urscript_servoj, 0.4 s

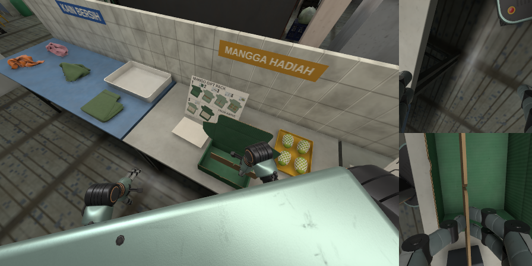R joints -28 9 134 5 -103 45, 271 -267 185, 6 -5 -100, 76 -64 8, 0, tips 0 -6 145, 12 9 146, -12 9 146. L joints -33 15 132 10 -81 -7, 305 272 168, 29 0 -96, -91 30 -28, 126, tips 0 75 145, 12 -74 147, -12 -74 147. Torso joints 926. Base. Head -12 58. Camera 116 -14 854, 52 -11 -85, -21 -98 0
servoj([-0.4891, 0.1485, 2.3406, 0.0812, -1.7913, 0.7938]) # right
rq_move(255) # right
set_thumb([0.000, -0.006, 0.145]) # right
set_index([0.012, 0.009, 0.146]) # right
set_middle([-0.012, 0.009, 0.146]) # right
servoj([-0.5837, 0.2634, 2.3002, 0.1681, -1.4062, -0.1252]) # left
rq_move(0) # left
set_thumb([0.000, 0.075, 0.145]) # left
set_index([0.012, -0.074, 0.147]) # left
set_middle([-0.012, -0.074, 0.147]) # left
set_torso([0.926])
set_base([0.000, 0.000, 0.0000])
set_head([-0.2104, 1.0133])

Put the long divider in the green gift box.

servoj([-0.3604, 0.0948, 2.0367, 0.0371, -1.6046, 0.7311]) # right
set_thumb([0.000, -0.001, 0.143]) # right
set_index([0.012, 0.003, 0.144]) # right
set_middle([-0.012, 0.002, 0.143]) # right
servoj([-0.5872, 0.2660, 2.3023, 0.1694, -1.4035, -0.1229]) # left
set_base([0.000, 0.000, 0.0001])
